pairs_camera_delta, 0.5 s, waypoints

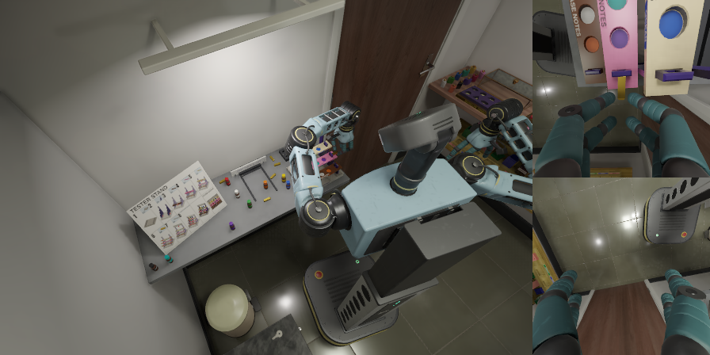R 774 -82 1031, 7 58 81, -96 27 -10, 112, tips 19 -66 131, 19 66 131, -19 66 131, -19 -66 131. L 345 -131 1245, 6 60 80, -43 -71 56, 15, tips 18 16 131, 19 -16 131, -19 -14 130, -19 14 130. Base. Camera 1061, -8 -58 -81

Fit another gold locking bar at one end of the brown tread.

R: position x=+0 y=+0 z=+0 thumb thumb_x=+0 thumb_y=+0 thumb_z=+0 index index_x=+0 index_y=+0 index_z=+0 middle middle_x=+0 middle_y=+0 middle_z=+0 ring ring_x=+0 ring_y=+0 ring_z=+0 | L: position x=+21 y=-2 z=+1 rotation rx=+4.6 ry=-2.9 rz=-1.4 grip=+1 thumb thumb_x=+0 thumb_y=+1 thumb_z=+1 index index_x=+0 index_y=+0 index_z=+0 middle middle_x=+0 middle_y=-2 middle_z=+0 ring ring_x=+0 ring_y=+1 ring_z=+1 | base forward=+0 left=+0 turn_left=+0.0
